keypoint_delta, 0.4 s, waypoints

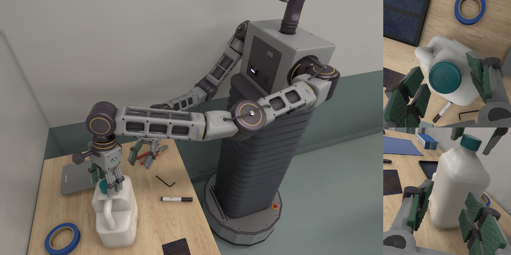R -179 678 579, -26 35 -90, -96 -1 28, 52. L -250 609 431, -12 98 -18, -80 1 60, 68. Camera 882, 2 65 76, 100 -3 0

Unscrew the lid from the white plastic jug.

R500500500 L502500500
